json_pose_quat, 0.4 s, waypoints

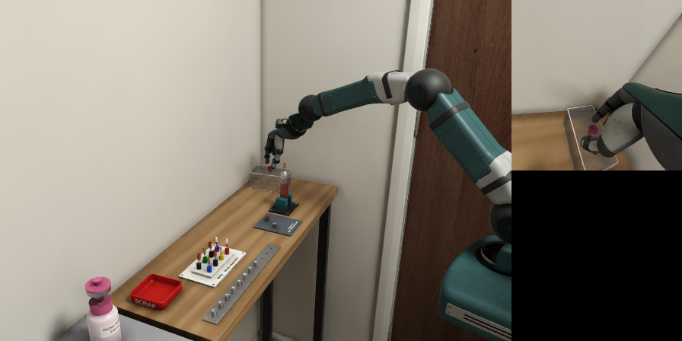R 776 -20 95, 12 26 -96, 91 -42 0, 15, tips 15 25 124, 15 68 126, 6 43 74. Camera -141 1071 661, 62 -69 -39, -74 -67 0
{"arm": {"position": [0.776, -0.020, 0.095], "rotation": [0.079, -0.834, -0.532, -0.123], "gripper": 0.015, "thumb": [0.015, 0.025, 0.124], "index": [0.015, 0.068, 0.126], "middle": [0.006, 0.043, 0.074]}}

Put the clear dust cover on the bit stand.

{"arm": {"position": [0.784, -0.031, 0.077], "rotation": [0.081, -0.838, -0.524, -0.127], "gripper": 0.013, "thumb": [0.015, 0.027, 0.124], "index": [0.015, 0.066, 0.126]}}
